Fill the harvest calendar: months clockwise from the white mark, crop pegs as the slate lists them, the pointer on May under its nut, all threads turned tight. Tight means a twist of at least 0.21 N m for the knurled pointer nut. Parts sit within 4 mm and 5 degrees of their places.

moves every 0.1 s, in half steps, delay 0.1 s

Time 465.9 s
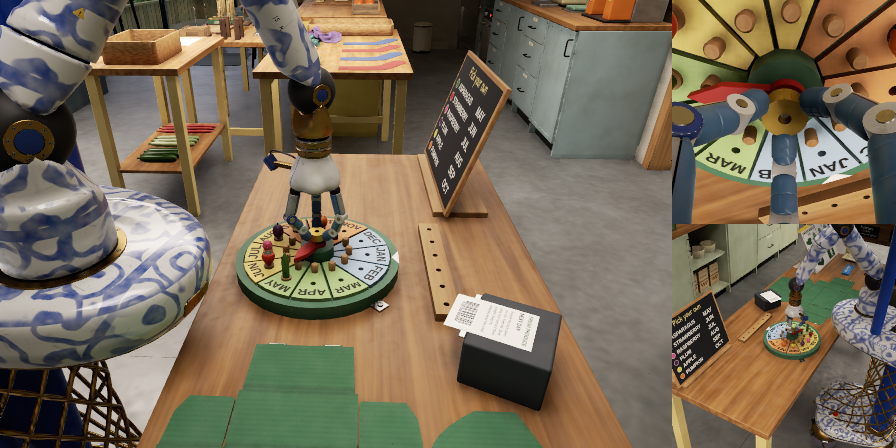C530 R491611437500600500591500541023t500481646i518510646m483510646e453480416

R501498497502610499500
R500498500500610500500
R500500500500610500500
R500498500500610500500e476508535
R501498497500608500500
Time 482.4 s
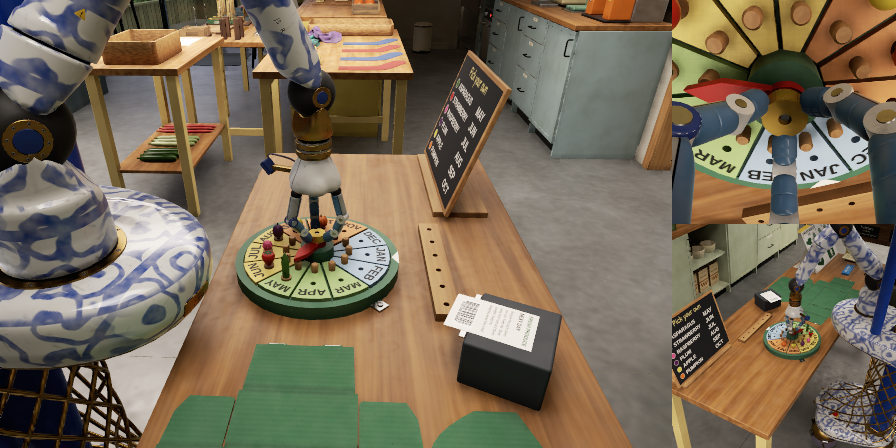C530 R491612437500600500586500551024t500480646i518510646m483510646e454480416

R501496497502610499500
R501496497502610499500
R501496497500610500500
R502496499500610500500
R501496497500610500500
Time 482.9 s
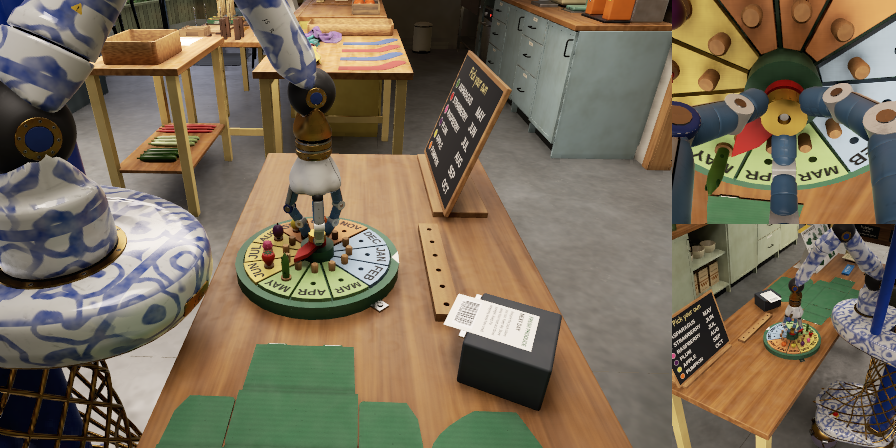C530 R491612437500600500588500452024t500480646i518509646m483510646e449481423

R501496497500610500500e473510534
R501496497500610500500
R501496497500610500500
R501496497500610500500
R501496497499610498500
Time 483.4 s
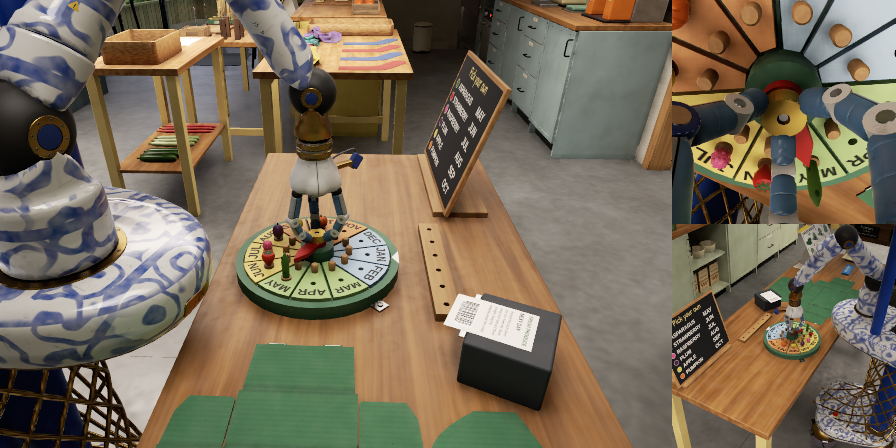C530 R492612437499600500503500400024t500480646i517510646m482510646e443484432

R501496497499610498500
R501496497500612500500
R501496497502610499500
R498496496500602500500e475520534
R498496496500586500500
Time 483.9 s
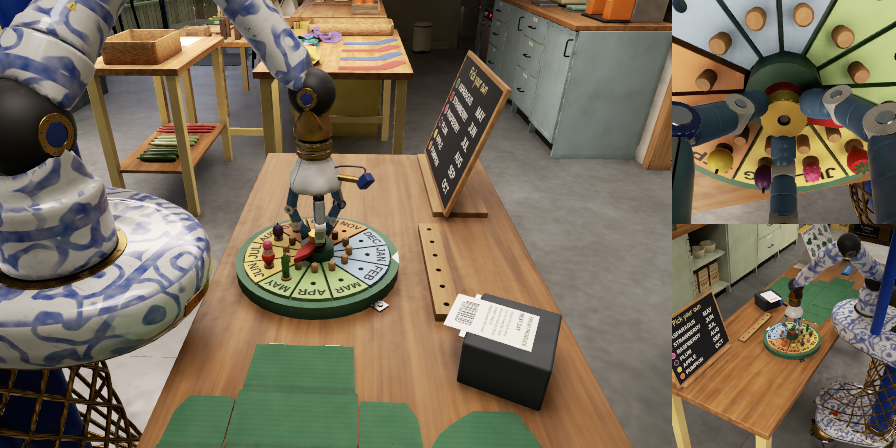C530 R492612437500600501416501446024t500480646i517510646m482510646e438489440

R499496498500558500500t500507497i491495496m509495496
Rt500501500i499500500m500500501
R499496498500500500500t500499500i501501500m499500500
R499496498500492500500t500499499m499501499
R499498498498492501500t500498499i501501499m499501499
